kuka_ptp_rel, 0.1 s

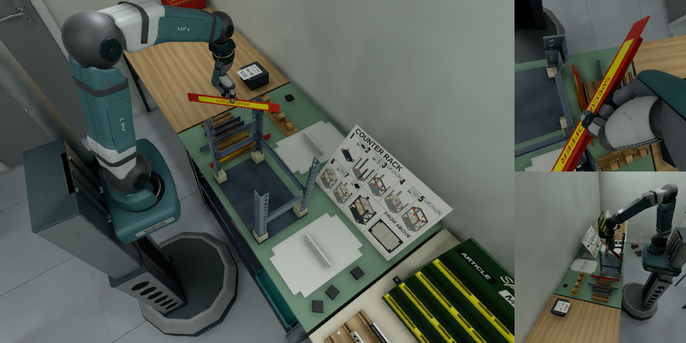R joints -26 7 111 59 -103, 449 152 1223, 42 -45 -79, -48 63 -61, 0, tips 34 54 116, 21 49 121, 5 40 64. Torso joints 777. Base. Camera 164 -531 1908, 25 48 -84, 88 -47 0

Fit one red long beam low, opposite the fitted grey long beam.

PTP_REL {A1 2.83, A2 0.84, A3 2.38, A4 -2.95, A5 3.42}
